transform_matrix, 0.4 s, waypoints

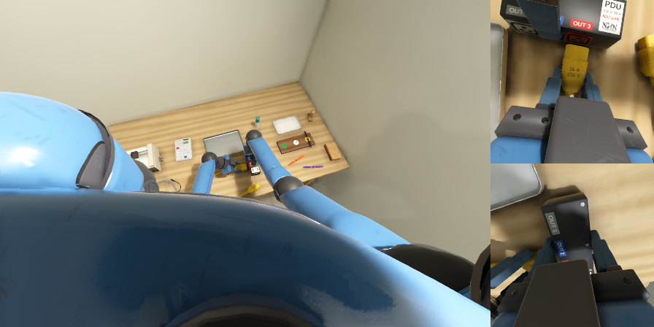R 483 93 42, 0 0 -100, 47 -88 0, 56. L 402 156 26, 28 -51 -82, -88 -47 -1, 35. Camera 85 16 920, 37 11 -92, 28 -96 0
right matrix: 0.880 0.474 0.000 0.483 0.474 -0.880 -0.002 0.093 -0.001 0.002 -1.000 0.042; gripper: 0.056
left matrix: 0.381 -0.882 0.277 0.402 -0.722 -0.472 -0.507 0.156 0.578 -0.007 -0.816 0.026; gripper: 0.035

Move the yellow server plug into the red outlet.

right matrix: 0.880 0.475 -0.001 0.483 0.475 -0.880 -0.003 0.093 -0.002 0.002 -1.000 0.042; gripper: 0.046
left matrix: 0.407 -0.882 0.239 0.405 -0.759 -0.472 -0.448 0.152 0.508 0.000 -0.861 0.027; gripper: 0.000
